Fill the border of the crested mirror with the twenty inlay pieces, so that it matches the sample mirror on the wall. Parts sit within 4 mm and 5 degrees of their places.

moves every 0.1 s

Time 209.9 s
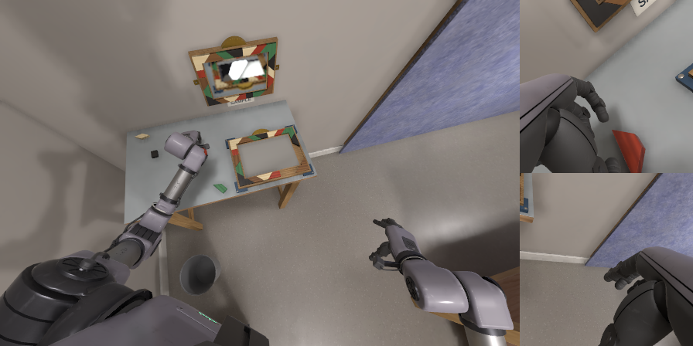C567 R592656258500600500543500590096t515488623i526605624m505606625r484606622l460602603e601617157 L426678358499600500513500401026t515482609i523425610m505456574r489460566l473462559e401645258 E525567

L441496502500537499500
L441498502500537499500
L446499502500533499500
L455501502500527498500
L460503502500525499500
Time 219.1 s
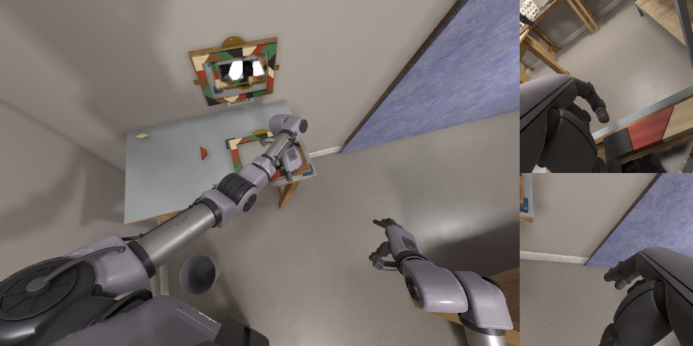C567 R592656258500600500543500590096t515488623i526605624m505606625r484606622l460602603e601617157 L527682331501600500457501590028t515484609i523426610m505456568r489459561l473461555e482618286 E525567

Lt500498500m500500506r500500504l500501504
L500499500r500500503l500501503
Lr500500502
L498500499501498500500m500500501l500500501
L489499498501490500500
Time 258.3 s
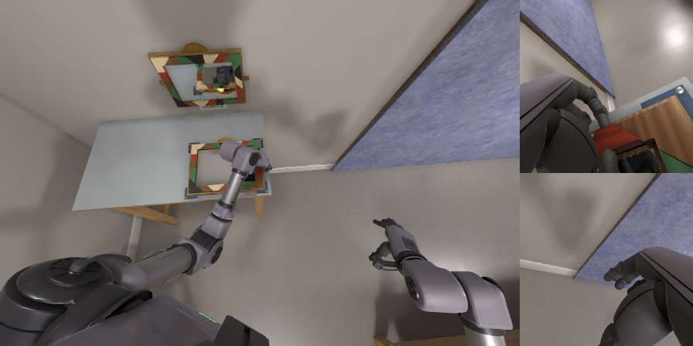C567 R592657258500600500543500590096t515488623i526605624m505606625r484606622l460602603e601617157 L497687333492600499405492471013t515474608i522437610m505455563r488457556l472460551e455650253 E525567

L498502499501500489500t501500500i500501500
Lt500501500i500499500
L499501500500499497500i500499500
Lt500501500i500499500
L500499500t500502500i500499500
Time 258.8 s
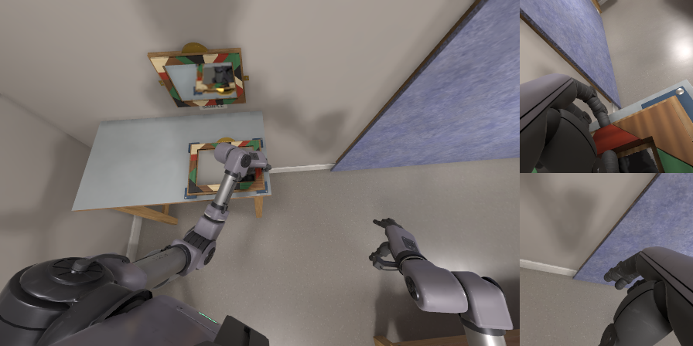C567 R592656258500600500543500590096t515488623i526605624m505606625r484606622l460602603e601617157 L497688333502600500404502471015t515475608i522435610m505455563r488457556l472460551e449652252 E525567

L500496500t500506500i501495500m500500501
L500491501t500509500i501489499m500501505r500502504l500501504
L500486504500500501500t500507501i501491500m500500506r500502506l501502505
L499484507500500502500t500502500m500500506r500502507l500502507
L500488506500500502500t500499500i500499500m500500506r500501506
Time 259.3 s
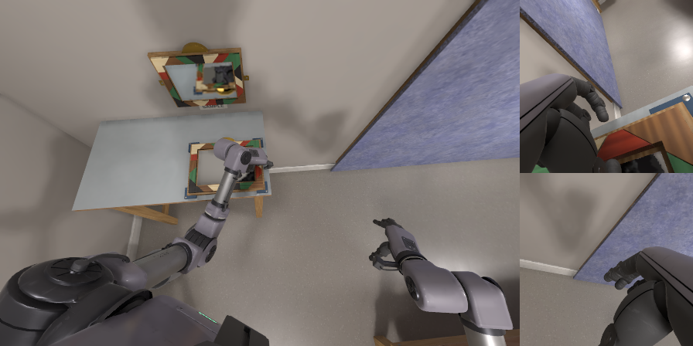C567 R592656258500600500543500590096t515488623i526605624m505606625r484606622l460602603e601617157 L497682334501600500404501471028t515484609i523425610m505456569r489460562l473462556e451651254 E525567

Li500501500m500501505l500500503
Lt500499500
Lm500500502l500500501
L498495501
L488469510500497500500
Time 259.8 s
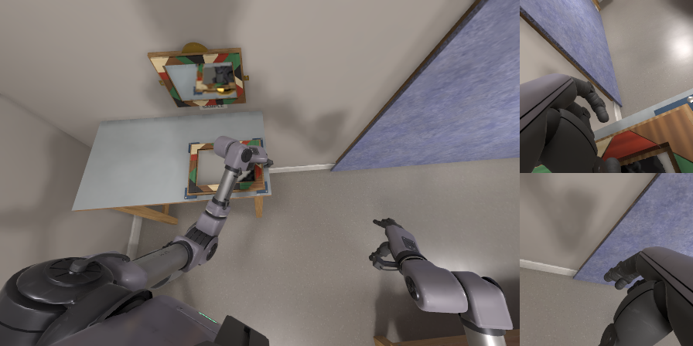C567 R592656258500600500543500590096t515488623i526605624m505606625r484606622l460602603e601617157 L497681335500600500404500471026t515482609i523426610m505457574r489460566l473462559e451651256 E525567

L475444522500494500500
L462448533500490500500
L454466539499488500500
L450483541499487500500
L450492542500487500500
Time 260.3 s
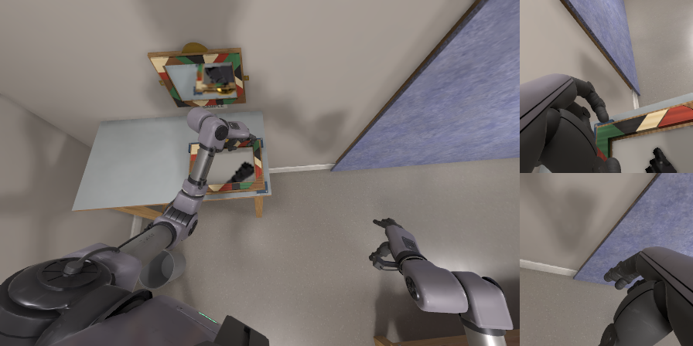C567 R592656258500600500543500590096t515488623i526605624m505606625r484606622l460602603e601617157 L477660351500600500411500454026t515482609i523426610m505456574r489460566l473462559e432646274 E525567

L450499542500486500500
L452503540500487500500
L451506541501487500500
L451509541501487500500
L459509534501488500500
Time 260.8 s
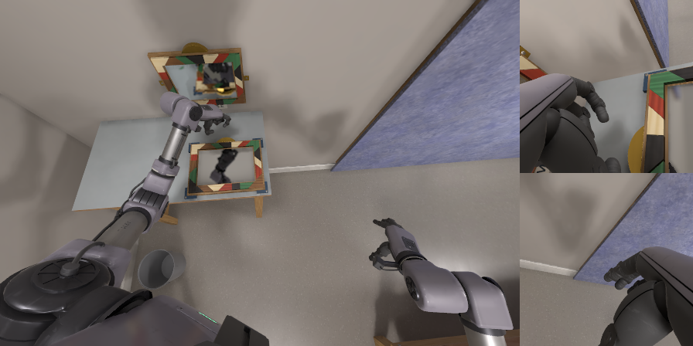C567 R592657258500600500543500590096t515488623i526605624m505606625r484606622l460602603e601617157 L451662373500600499425500434026t515482609i523426610m505456574r489460566l473462559e413636284 E525567

L468508526501491500500
L483505514501495500500
L495503505
hold
hold
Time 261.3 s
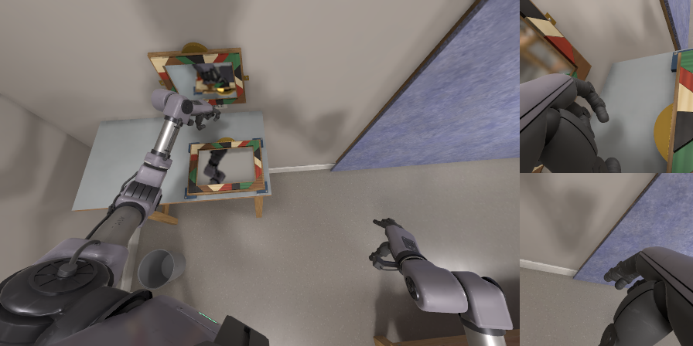C567 R592656258500600500543500590096t515488623i526605624m505606625r484606622l460602603e601617157 L442664381501600500431500428026t515482609i523426610m505456574r489460566l473462559e410632287 E525567

hold
hold
hold
hold
hold
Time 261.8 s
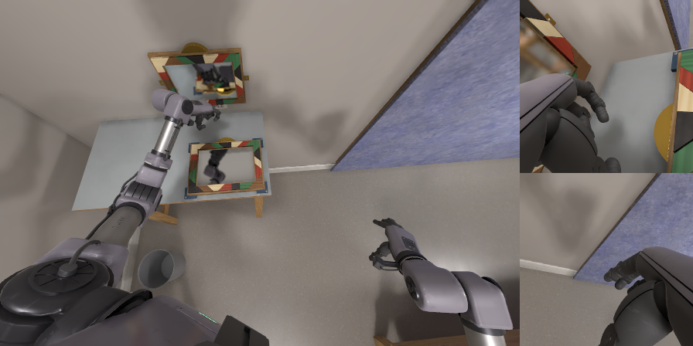C567 R592656258500600500543500590096t515488623i526605624m505606625r484606622l460602603e601617157 L443664381500600500431500428026t515482609i523426610m505456574r489460566l473462559e410633287 E525567

hold
hold
hold
hold
hold
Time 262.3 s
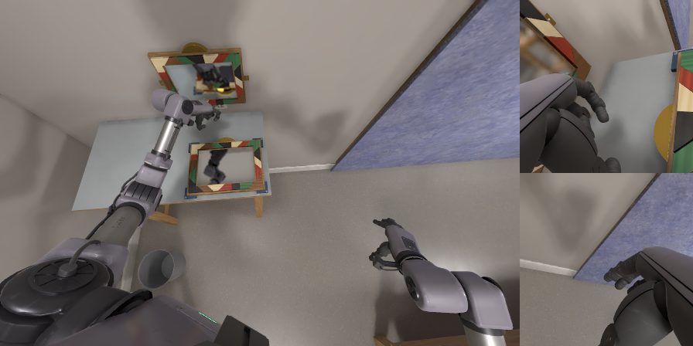C567 R592656258500600500543500590096t515488623i526605624m505606625r484606622l460602603e601617157 L443664381500600500431500428026t515482609i523426610m505456574r489460566l473462559e410633287 E525567

done
